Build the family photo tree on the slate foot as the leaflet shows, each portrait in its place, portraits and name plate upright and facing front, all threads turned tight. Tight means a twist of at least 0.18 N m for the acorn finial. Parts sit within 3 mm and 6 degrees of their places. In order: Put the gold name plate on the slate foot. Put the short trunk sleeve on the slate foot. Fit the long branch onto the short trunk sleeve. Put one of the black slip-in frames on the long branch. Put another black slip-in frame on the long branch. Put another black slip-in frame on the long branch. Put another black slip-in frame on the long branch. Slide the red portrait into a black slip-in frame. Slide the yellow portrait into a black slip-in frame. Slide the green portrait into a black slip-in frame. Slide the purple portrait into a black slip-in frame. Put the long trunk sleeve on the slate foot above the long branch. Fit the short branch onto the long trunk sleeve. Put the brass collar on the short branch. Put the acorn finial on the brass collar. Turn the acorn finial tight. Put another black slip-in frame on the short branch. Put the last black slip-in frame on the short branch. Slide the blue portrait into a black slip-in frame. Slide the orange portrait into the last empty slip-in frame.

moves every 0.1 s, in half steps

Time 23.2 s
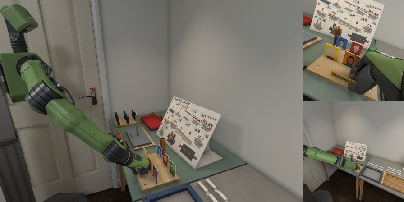C517 R481629405492596527594499533011t515534624i524559626m506561625r490540566e415530375

Rt500505500i500494500m500496500
Rt500504500i500494500m500496500
Rt500504500i499493499m500496500
Rt500505500i499498499m500495500
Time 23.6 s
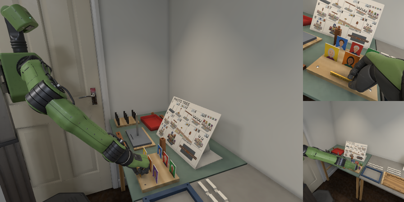C517 R482628405492596527594499533002t515538624i524554626m506556625r490540566e415530375

Rt500505500m500496500
Rt500501500i499497499m500500499
Rt501506497i499494498m500498498r500500499
Rt501512495i498491497m499495497r500500497
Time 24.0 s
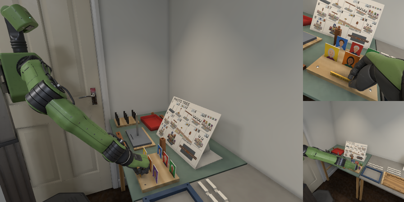C517 R482629405492596527594499533000t515540624i524554626m506556625r490540566e415530375

Rt502515494i498490497m499493497
Rr500500497
Ri498490496r500499498
Ri498492497r500499498
Rr500499498
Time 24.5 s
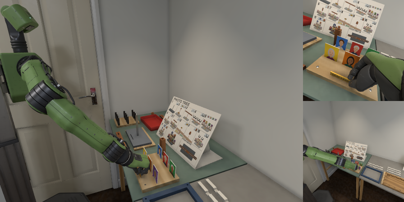C517 R482629405492596527594499533000t515541624i524553626m506554625r490539561e415530375

Rr500499498
Rr500499498
Rr500499498
hold
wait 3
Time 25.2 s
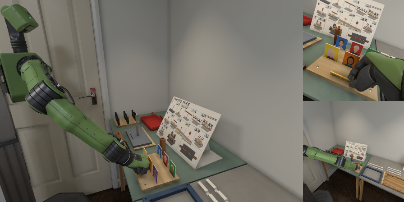C517 R482629405492596527594499533000t515541624i524554626m506555625r490538559e415530375

R498494500
R498482500e500480500
R498464500e502466500
R498454500e500456500
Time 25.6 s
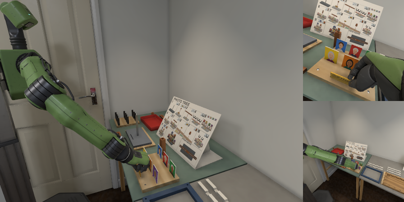C517 R482624405491596527594499534000t515541624i524554626m506554624r490538559e415526375

R498456500e500458500
R500470500e500470500
hold
hold
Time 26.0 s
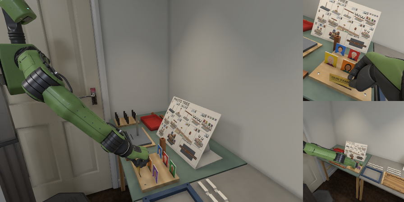C517 R481619405491596527594499534000t515541624i524553626m506554625r490538559e415520375

hold
hold
hold
R502486500507498504500
R505474503515496508500
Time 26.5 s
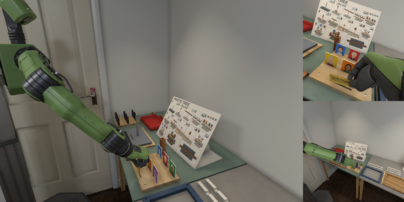C517 R481618405491596527594499534000t515541624i524553626m506554625r490538559e415520375

R512458517519494509500
R519448540520494511500
R527448566515498508500
R531454584508500502500
